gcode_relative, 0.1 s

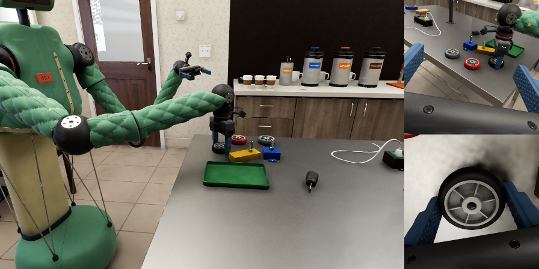R 934 22 15, 0 0 -100, 74 -67 0, 74. L 722 375 248, 77 -63 -7, -63 -76 -11, 110. Camera 1147 -857 419, -30 88 -36, 95 32 0

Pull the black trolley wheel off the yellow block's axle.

T1 G91 G1 X0.4 Y-0.9 Z-0.9 A0.0 B0.0 C0.0 S94.8
T2 G91 G1 X0.0 Y-0.1 Z0.0
